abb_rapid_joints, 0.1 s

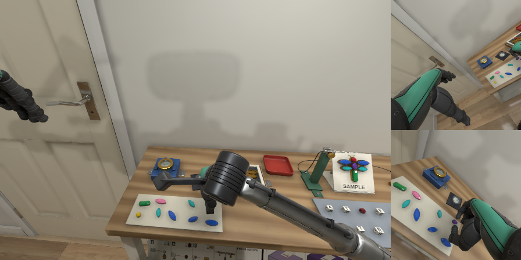R joints 62 24 -61 118 25 -100 63, 479 0 38, 0 0 -100, 100 8 0, 8, tips 17 30 106, 18 63 108, 7 43 74, -10 40 66, -21 39 59. L joints 106 89 -49 131 95 -97 42, 380 301 297, 0 0 -100, -100 0 0, 96, tips 15 12 123, 21 -106 124, 4 -106 125, -13 -107 122, -28 -104 102. Torso joints 187. Base. Camera 182 7 434, 85 7 -52, 7 -100 -1
T_ROB_R: MoveAbsJ [61.5,24.2,-60.8,118.3,24.8,-99.6,62.8], vmax, fine, tool0;
T_ROB_R: g_MoveTo 8.3;
T_ROB_R: Set_thumb [17.2,30.1,106.4];
T_ROB_R: Set_index [17.7,63.4,107.6];
T_ROB_R: Set_middle [6.5,43.4,73.8];
T_ROB_R: Set_ring [-9.8,40.3,65.9];
T_ROB_R: Set_little [-21.3,39.3,59.4];
T_ROB_L: MoveAbsJ [106.5,88.6,-49.4,130.9,95.2,-97.1,42.4], vmax, fine, tool0;
T_ROB_L: g_MoveTo 96.0;
T_ROB_L: Set_thumb [15.1,12.0,123.1];
T_ROB_L: Set_index [21.1,-105.7,124.2];
T_ROB_L: Set_middle [4.0,-106.2,125.3];
T_ROB_L: Set_ring [-12.5,-106.9,121.5];
T_ROB_L: Set_little [-28.1,-104.4,102.2];
Set_torso [186.9];
Set_base [0.0,0.0,0.0];

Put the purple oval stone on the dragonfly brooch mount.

T_ROB_R: MoveAbsJ [61.4,23.7,-61.1,118.3,24.1,-100.4,63.9], vmax, fine, tool0;
T_ROB_R: g_MoveTo 8.5;
T_ROB_R: Set_thumb [17.3,29.9,106.5];
T_ROB_R: Set_index [17.1,63.7,107.9];
T_ROB_R: Set_middle [6.5,42.9,73.5];
T_ROB_R: Set_ring [-9.9,40.4,65.4];
T_ROB_R: Set_little [-21.3,39.5,59.5];
T_ROB_L: MoveAbsJ [106.5,88.6,-49.5,130.9,95.2,-97.1,42.4], vmax, fine, tool0;
